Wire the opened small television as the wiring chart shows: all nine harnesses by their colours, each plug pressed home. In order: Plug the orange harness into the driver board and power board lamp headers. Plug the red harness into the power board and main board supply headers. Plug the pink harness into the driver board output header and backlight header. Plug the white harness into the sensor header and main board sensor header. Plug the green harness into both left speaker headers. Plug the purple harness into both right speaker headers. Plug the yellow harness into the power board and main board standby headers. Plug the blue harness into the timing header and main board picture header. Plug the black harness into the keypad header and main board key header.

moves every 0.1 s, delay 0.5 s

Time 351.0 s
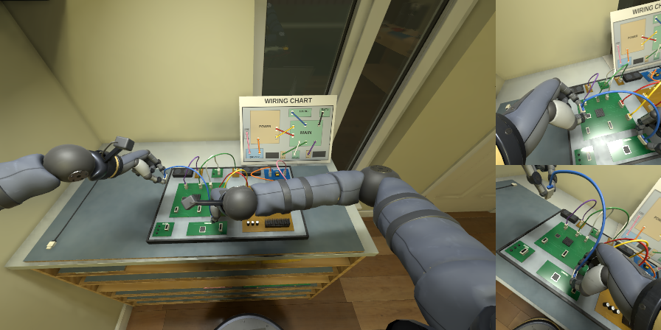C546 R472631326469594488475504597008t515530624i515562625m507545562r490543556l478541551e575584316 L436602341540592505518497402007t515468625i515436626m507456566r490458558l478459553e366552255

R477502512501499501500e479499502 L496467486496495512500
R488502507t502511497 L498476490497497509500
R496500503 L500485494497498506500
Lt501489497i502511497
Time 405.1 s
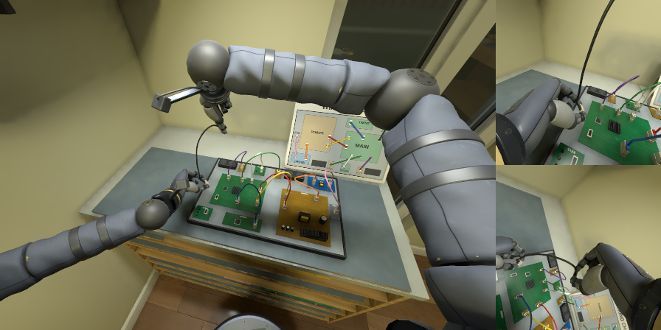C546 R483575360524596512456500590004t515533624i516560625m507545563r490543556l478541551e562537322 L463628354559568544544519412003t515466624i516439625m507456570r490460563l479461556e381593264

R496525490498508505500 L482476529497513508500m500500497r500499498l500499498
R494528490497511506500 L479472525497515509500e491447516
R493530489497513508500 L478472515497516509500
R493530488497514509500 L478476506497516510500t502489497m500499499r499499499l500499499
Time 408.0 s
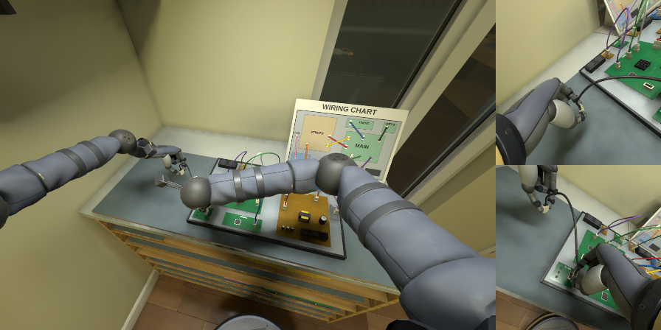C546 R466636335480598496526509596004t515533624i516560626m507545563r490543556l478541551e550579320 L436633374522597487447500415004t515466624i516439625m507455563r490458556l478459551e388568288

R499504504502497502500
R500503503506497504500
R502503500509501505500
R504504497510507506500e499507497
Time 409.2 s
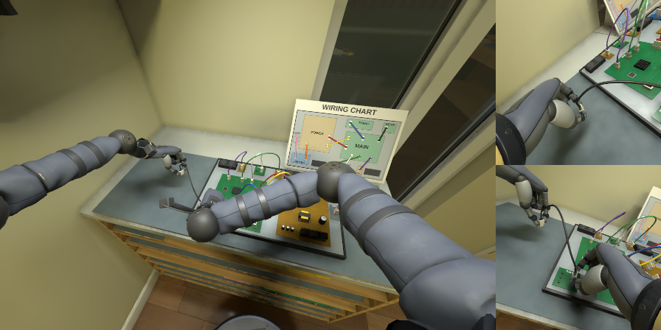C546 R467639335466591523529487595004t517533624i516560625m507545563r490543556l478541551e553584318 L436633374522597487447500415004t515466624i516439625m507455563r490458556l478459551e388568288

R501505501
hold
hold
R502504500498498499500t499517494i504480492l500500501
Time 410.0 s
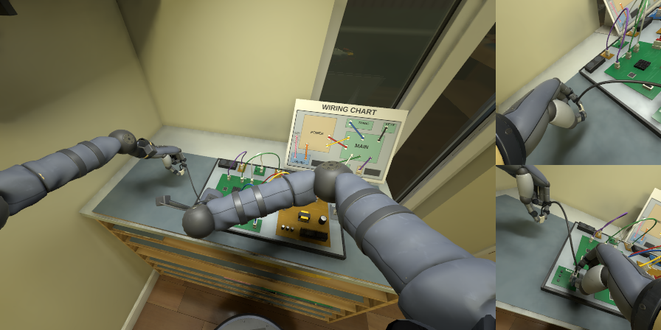C546 R466639335473595517530491595004t517534624i515560625m507545563r490543556l478541551e549584319 L436633374522597487447500415004t515466624i516439625m507455563r490458556l478459551e388568288

R501507501498499499500
R502507501497498500500
hold
hold
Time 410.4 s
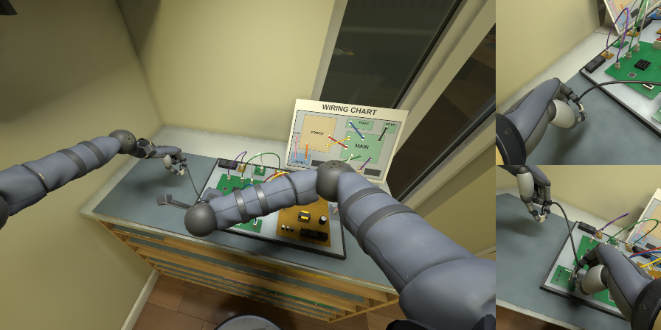C546 R466639335474595519530489595003t516534623i517560625m507545563r490543556l478541552e548583318 L436633374522597487447500415004t515466624i516439625m507455563r490458556l478459551e388568288

hold
R500501501498500499500t501522492i504475489
R500495501496500498500t500518493i503478491 L500501501
R500492501493499497500t500515495i503481493
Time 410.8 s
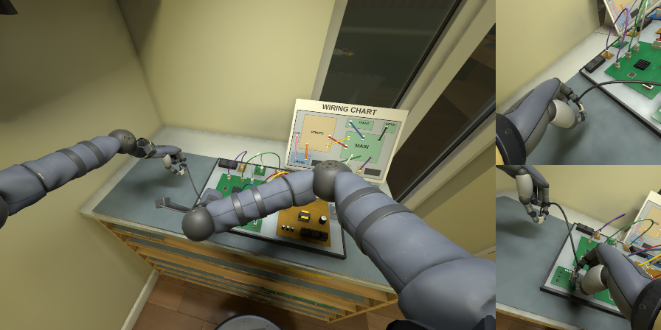C546 R467638335474595520530489595003t516535623i516560626m507545563r490543556l478541551e549583319 L436633374522597487447500415004t515466624i516439625m507455563r490458556l478459551e388568288

R499491501491499497500t501514496i503483494
R499494501491500497500t502512496i503485495
R500496500493500497500i502486495
R500498500496500498500t502512496i502487495
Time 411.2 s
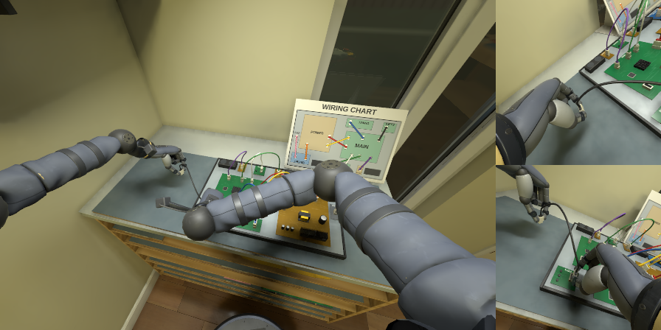C546 R467638335474595518530490595003t515534624i516560625m507545563r490543556l478541551e549582319 L436633374522597487447500415004t515466624i516439625m507455563r490458556l478459551e388568288

Ri502488496
hold
Rt501511497
Rt502511497i501489496
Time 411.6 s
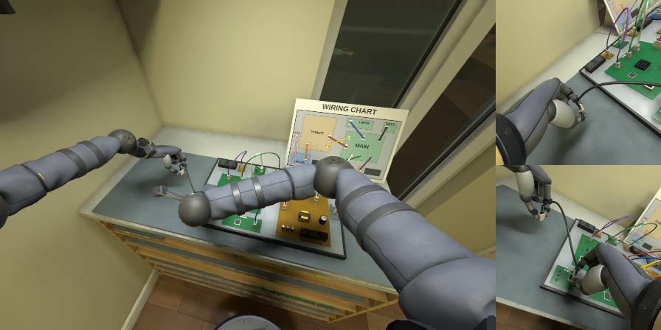C546 R466635335479598506529501596004t514533624i516559625m507545563r490543556l478541551e549580319 L436633374522597487447500415004t515466624i516439625m507455563r490458556l478459551e388568288

hold
R500502501499501501500
R501508502495503503500e503503499
R501512502491505504500e505506498
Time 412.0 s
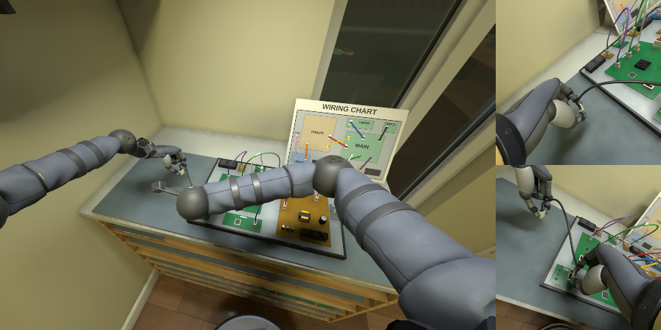C546 R466635334480598504529503596004t514533624i517559625m507545563r490543556l478541551e548580319 L436633374522597487447500415004t515466624i516439625m507455563r490458556l478459551e388568288

R501509502493504503500
R500505502t502512496i502488496
R499504503499499500500
R498504504500498500500
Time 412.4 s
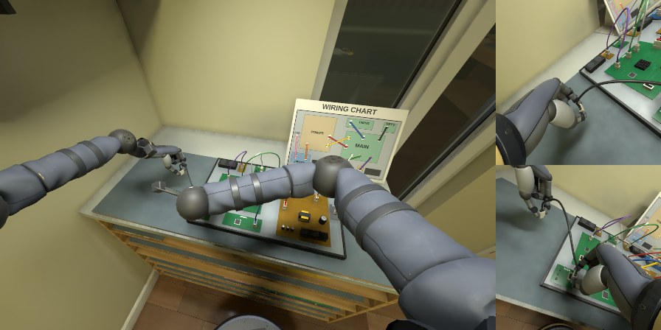C546 R466636335479598502530504595005t515532624i516559625m507545563r490543556l478541551e549581319 L436633374522597487447500415004t515466624i516439625m507455563r490458556l478459551e388568288

R499504504503497502500i501490497
R501504502507498504500
R503503498510503505500
R504503496511507506500
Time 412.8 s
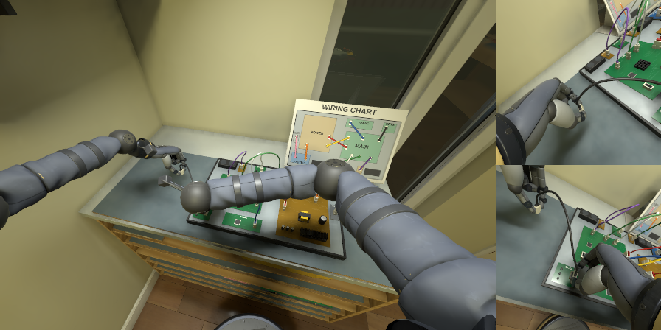C546 R466638336475597496534513593005t515532624i516558625m507545563r490543556l478541551e550582319 L436633374522597487447500415004t515466624i516439625m507455563r490458556l478459551e388568288

R505504496510502507500
R505505496509495507500e516502500
R505505495506498504500e509502500
R504504495501504500500
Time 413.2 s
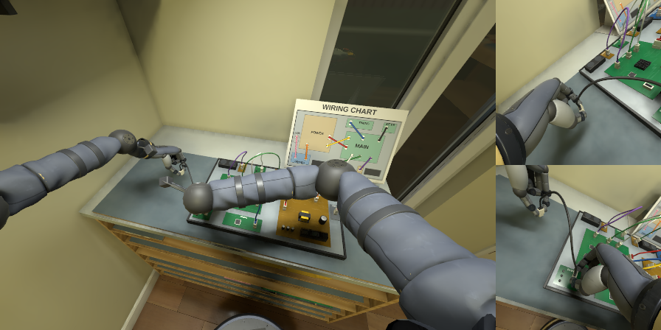C546 R465639336471596501531508595005t516532624i516559625m507545563r490543556l478541551e552584318 L436634374522597487447500415004t515466624i516439625m507455563r490458556l478459551e388568288

R499504499495503494500
R495503503491499489500
R496503503493498492500
R498504501497499497500
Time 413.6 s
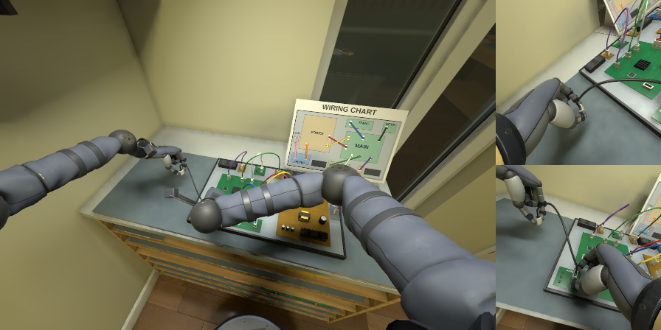C546 R467639335461591515532498595004t516533623i516559625m507545563r490543556l478541551e556585318 L436633374522597487447500415004t515466624i516439625m507455563r490458556l478459551e388568288

hold
R501504499
hold
hold
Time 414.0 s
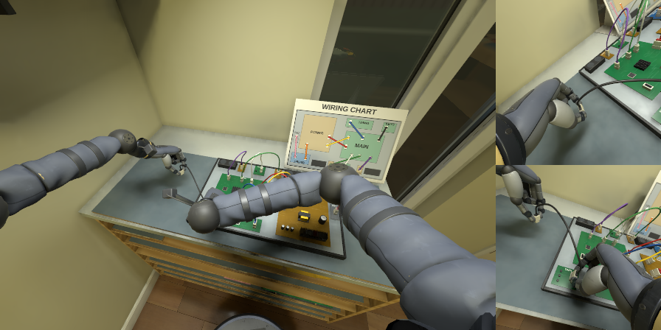C546 R466639336470595509534502594004t515533623i516559625m507545563r490543556l478541551e552584319 L436633374522597487447500415004t515466624i516439625m507455563r490458556l478459551e388568288

hold
R501504499501498499500t502519494i504481492l501500501
R501504498503497498500t503526490i505474488
R500505498506501497500
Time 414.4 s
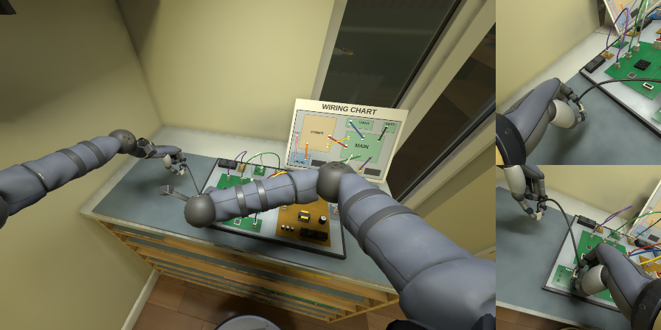C546 R466639335471595508534502594004t515533623i516559625m507545563r490543556l478541551e551584318 L436633374522597487447500415004t515466624i516439625m507455563r490458556l478459551e388568288

R499506498508505497500
R500507498504503499500
R501507500498499500500
R501507501497498500500
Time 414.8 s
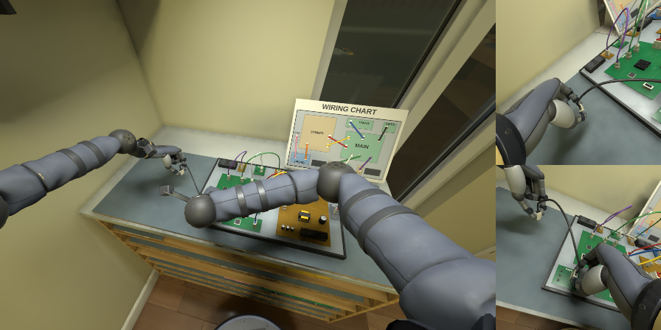C546 R467639335471595509532501595004t516533623i518559625m507545563r490543556l478541551e551584319 L436633374522597487447500415004t515466624i516439625m507455563r490458556l478459551e388568288

hold
hold
R500506500
Rt504530486i505471485
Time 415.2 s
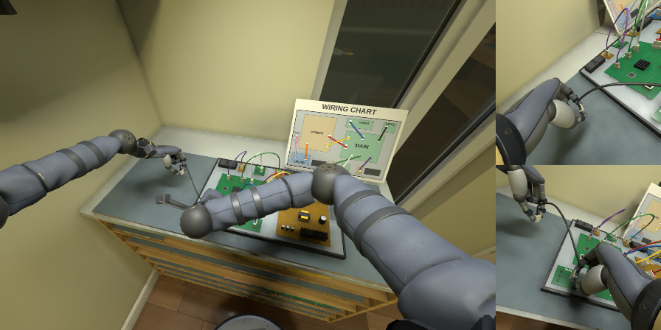C546 R467639335473595517535493593003t515533623i516559625m507545563r490543556l478541551e549585318 L436633374522597487447501415004t515466624i516439625m507455563r490458556l478459551e388568288

R500507501500500499500t505534484i507468482l500501500
Ri507467482
R500507502496500500500t505534484
R500508502492500501500i507467482e505500500
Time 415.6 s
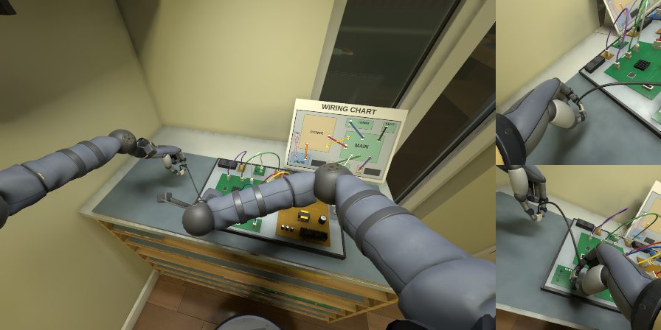C546 R466639335472595515534495594003t515533624i516559625m507545563r490543556l478541551e549585318 L436633374522597487447500415004t515466624i516439625m507455563r490458556l478459551e388568288

R501509501497500500500e501500500
R501509499504500498500
R500509499501500499500
R500509501494500500500
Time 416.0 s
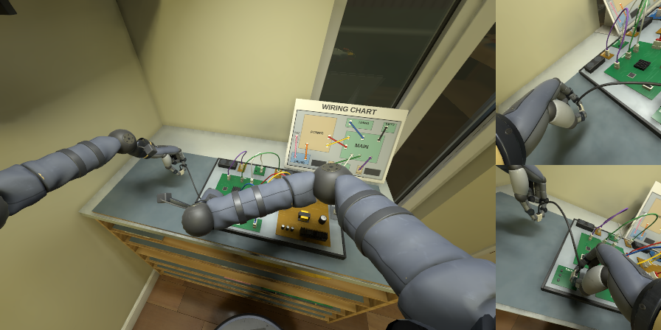C546 R466639335472595515534495594003t515533623i516558625m507545563r490543556l478542551e550585318 L436633374522597487447500415004t515466624i516439625m507455563r490458556l478459551e388568288

R501508501496500500500
R501507499501500499500
R501507499502500499500
hold
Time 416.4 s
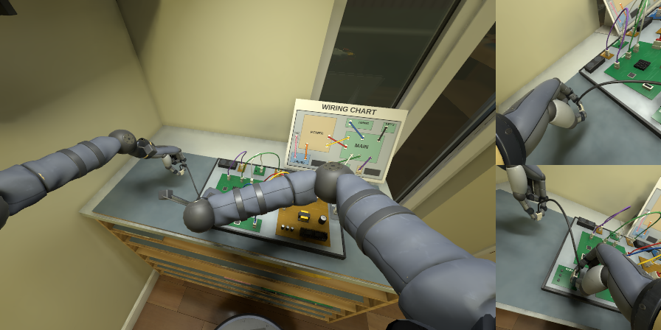C546 R466640336472595513534497594003t515533624i516558625m507545563r490543556l478542551e550584319 L436633374522597487447501415004t515466624i516439625m507455563r490458556l478459551e388568288

hold
R501504500t503527489i505474488
R500501500t501510497i502491497 L501500500
R500501500t500499500i500501500 L504499498500499501500
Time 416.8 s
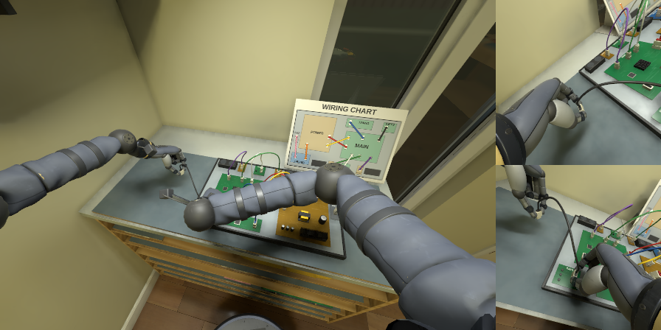C546 R466641336471595512534498594003t516533624i516558625m507545563r490543556l478542551e550585318 L436633374522597487447500415004t515466624i516439625m507455563r490458556l478459551e388568288

R501500500t500498500i500502500 L507497495500497502500e496489498
R503497499t500497500i499503500 L511495491500495503500e495483499
R507492498t500497500i499503500 L514495489500493503500
R512482497500498500500t500495500i499506500m500498503r500498503l501498502 L515494488499493504500
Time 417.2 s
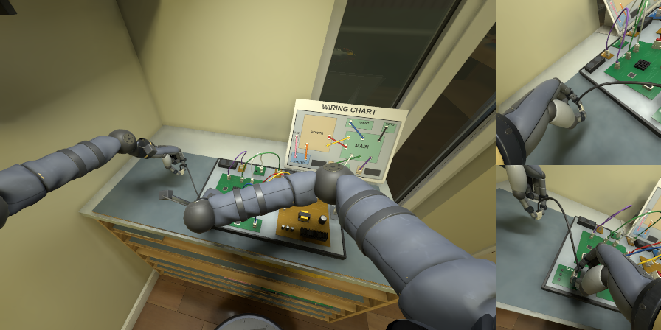C546 R466640335472595511534499594004t515532624i516559625m507545563r490543556l478542551e550585318 L436633373522597487447500415004t515466624i516439625m507455563r490458556l478459551e388568288

R517474496500496502500m500499507r500499503l500499503e522484506 L515493488499493504500
R521468497500492504500i500504500m500501506r500498506l501498505e533479506 L516493488499493504500
R524464498499489505500m500500503r500500504l500499503e543478504 L516494488499493504500
R526461499499486506500m499500502r500500504e550477500 L516494488500493504500
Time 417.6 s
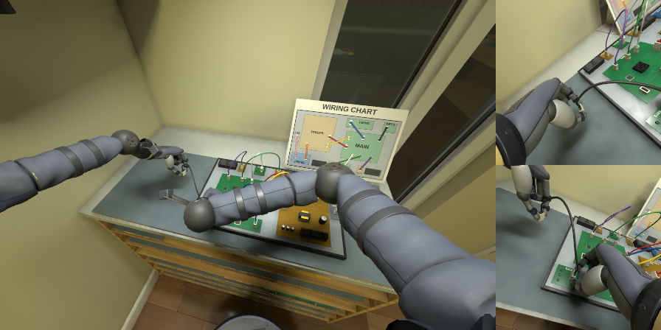C546 R468639335472595511534499594009t515529624i515562625m507545563r490543556l478542551e552584318 L441631370519597488453499412004t515466624i516439625m507455563r490458556l478459551e386561287

R527461501499484507500m499500502r500500502l500500502e556477495 L516494487500492504500
R528464507499483508500m500500502r500500502e560477488 L516493487499493504500
R529469514498483508500m500500502 L515494486498494504500
R531477523498483508500m500500502r500499501l500500502 L516498485499495503500
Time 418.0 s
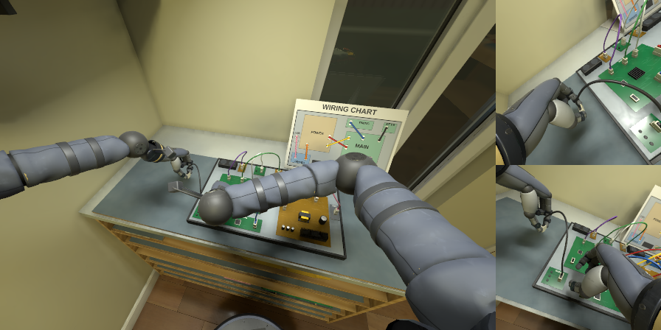C546 R477623333465593507521501598016t515525624i515568625m507544569r490541562l478540556e565576320 L448629364514598489464495407004t515466624i516439625m507455563r490458556l478459551e386553287

R534484531498483508500m500500502r500499501 L517503485500496502500
R535488538498483508500m500500502 L520510486
R535489540499484508500r500500501l501499501 L523515489
R534490540499485508500 L524516491
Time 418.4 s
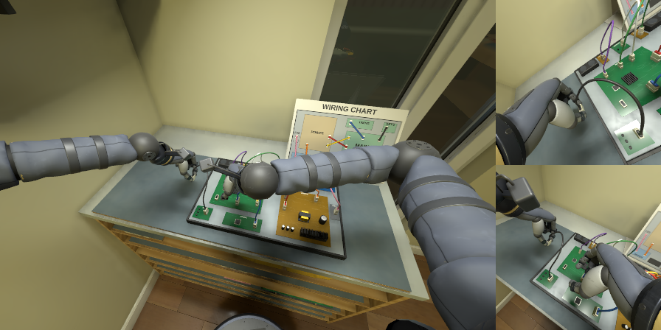C546 R487610336456590497499503600016t515525624i515569625m506543572r490541565l478540558e590566316 L453626359510599489473492404004t515466624i516439625m507455563r490458556l478459551e388548289

R533491540499485507500 L523516493
R529492538500486507500 L519514494
R524494533500487506500 L515512495
R516496524500490504500 L509507497
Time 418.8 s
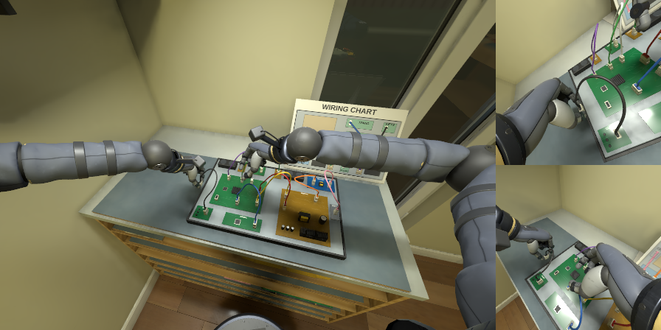C546 R502603350448584482473504596016t515525624i515569625m506543574r490540566l478539560e609562305 L462630353509599490477492403004t515466624i516439625m507455563r490458556l478459551e390550291

R509498516500494503500 L504503499
R503499508
R501500502500499500500 L500500499
R500500499
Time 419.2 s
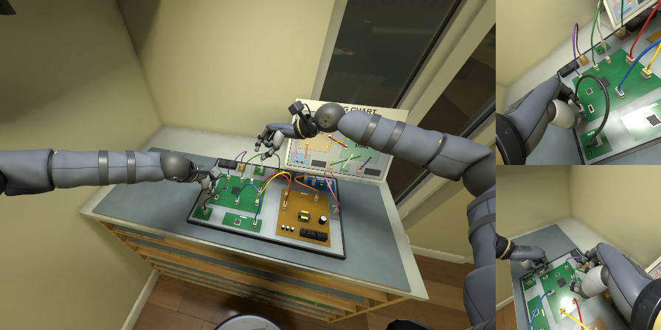C546 R515599367445578469452501588016t515525624i515569625m506543574r490540566l479539560e610563303 L471636350508599489476491403004t515466624i516439625m507455563r490458556l478459551e395554295

hold
hold
hold
L501504498502500504500
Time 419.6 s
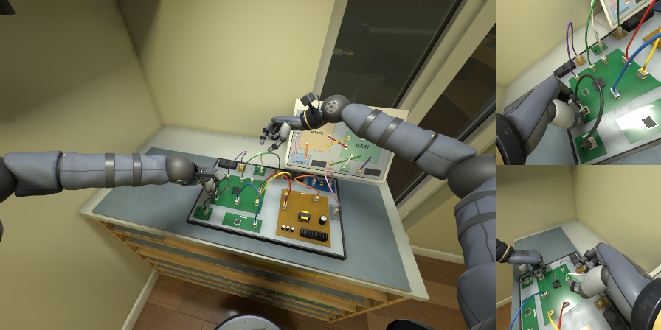C546 R517599371445577467449500586016t515525624i515569625m506543574r490540566l479539560e608566305 L472637350509599489476492403004t515466624i516439625m507455563r490458556l478459551e396555296

L502508497505500506500t501488496i502512496r500499499e507501505
L502507498504500505500e506502504
L501503500e503501502
L502502502500499500500
L503502502500498499500
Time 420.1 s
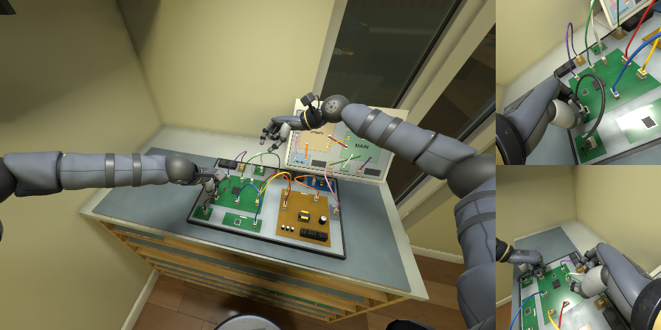C546 R517599370445577467449500586016t515525624i515569625m506543574r490540566l479539560e608566305 L471637350508599490477492403004t515466624i516439625m507455563r490458556l478459551e397555296

L503502502502497497500
L502502501505498494500
L498501500506503490500
L495501500506507489500
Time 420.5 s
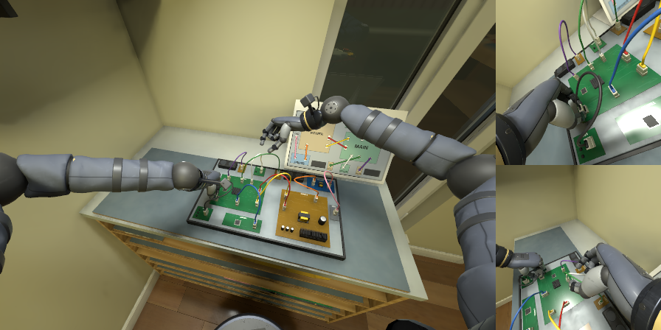C546 R517600370445577467449500586016t515525624i515569625m506543574r490540566l479539560e608566305 L472640350502600494477495403004t515466624i516439625m507455563r490457556l478459551e398557298

L493502499506502489500
L493503498505495489500
L494503498503498493500
L495502499501503498500
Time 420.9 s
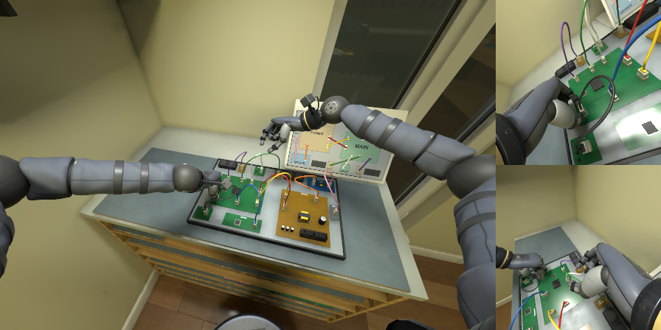C546 R517600370445577467449500586016t515525624i515569625m506543574r490540566l479539560e608566305 L473640350509600499479501402004t515467624i516440625m507455563r490457556l478459551e395560295

L499503500498502503500
L503503501496499506500
L503502501497499505500
hold
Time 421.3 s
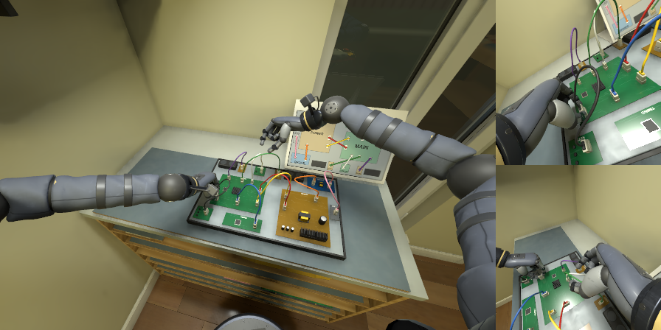C546 R517600370445577467449500586016t515525624i515569625m506543574r490540566l479539560e608566305 L472640350525597506478512403004t516466624i516439625m507455563r490457556l478459551e388566288

L499503500499500501500
hold
hold
L499503500500497500500t502484495i502514495
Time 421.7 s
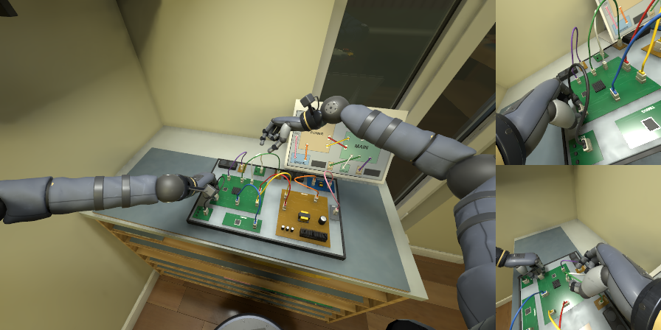C546 R517600370445577467449500586016t515525624i515569625m506543574r490540566l479539560e608566305 L472640350520598503477508403004t516466624i516439625m507455563r490457556l478459551e390564291

L499504500499496500500t502476491i503522491r500500501
L500505501495501502500t503473489i504525489e506490507
L500506502492506503500
L499507501495503501500r500500499
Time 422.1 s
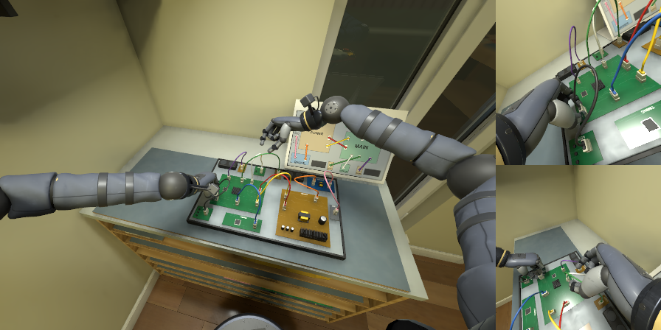C546 R517600370445577467449500586016t515525624i515569625m506543574r490540566l479539560e608566305 L472640350519598503477507403003t516466624i516439625m507455563r490457556l478459551e391563291

L499507500501498500500i504526489
hold
hold
hold
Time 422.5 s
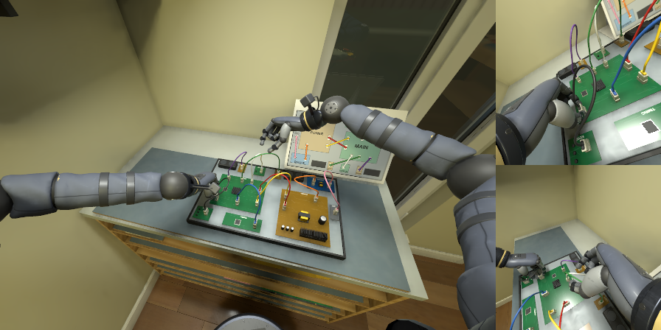C546 R517599370445577467449500586016t515525624i515569625m506543574r490540566l479539560e608566305 L472640351518598499477503403002t516465624i516439625m507455563r490457556l478459551e393560294

hold
hold
hold
hold
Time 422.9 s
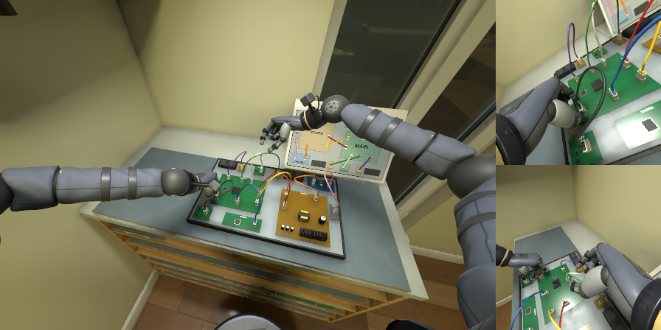C546 R517599370445577467449500586016t515525624i515569625m506543574r490540566l479539560e608566305 L472640351517598499477503403002t516465624i517439625m507455563r490457556l478459551e392561293

L498506500t503467484i505531484
L498507500500500500500t504465483i506533483
L498508499504500499500t504465482i506533482
L498509498507500498500
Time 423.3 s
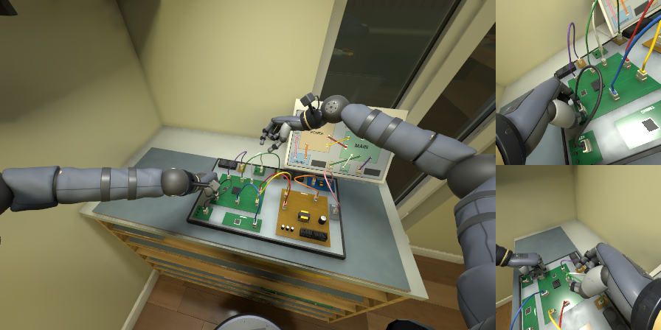C546 R517599370445577467449500586016t515525624i515569625m506543574r490540566l479539560e608566305 L472640351517598499477503403002t516465624i517440625m507455563r490457556l478459551e392561293

L497509500501500500500
L497509502494500501500
L499509501498499501500
L499509499505499499500
